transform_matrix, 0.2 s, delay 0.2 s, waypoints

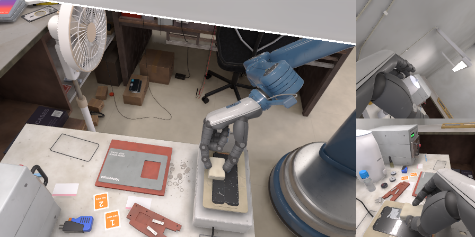R 721 -483 127, 54 28 -79, 45 -89 0, 14, tips 21 42 177, 21 93 179, 9 61 103, -14 57 92, -30 55 83. L 790 -7 465, -5 -100 -2, -100 5 -5, 136, tips 21 15 175, 30 -148 177, 6 -149 178, -18 -150 173, -40 -147 146. Camera 1090 -385 727, -55 -36 -76, -59 81 5
right matrix: 0.705 0.455 0.544 0.721 0.362 -0.891 0.275 -0.483 0.609 0.003 -0.793 0.127; gripper: 0.014; thumb: 0.021 0.042 0.177; index: 0.021 0.093 0.179; middle: 0.009 0.061 0.103; ring: -0.014 0.057 0.092; little: -0.030 0.055 0.083
left matrix: -0.048 -0.998 -0.050 0.790 -0.019 0.051 -0.999 -0.007 0.999 -0.047 -0.022 0.465; gripper: 0.136; thumb: 0.021 0.015 0.175; index: 0.030 -0.148 0.177; middle: 0.006 -0.149 0.178; ring: -0.018 -0.150 0.173; little: -0.040 -0.147 0.146

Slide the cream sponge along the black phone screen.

right matrix: 0.701 0.462 0.543 0.769 0.365 -0.887 0.283 -0.455 0.613 0.000 -0.790 0.127; gripper: 0.010; thumb: 0.021 0.044 0.177; index: 0.021 0.090 0.178; middle: 0.008 0.062 0.102; ring: -0.014 0.058 0.091; little: -0.030 0.056 0.082
left matrix: -0.049 -0.998 -0.049 0.790 -0.018 0.050 -0.999 -0.007 0.999 -0.048 -0.020 0.465
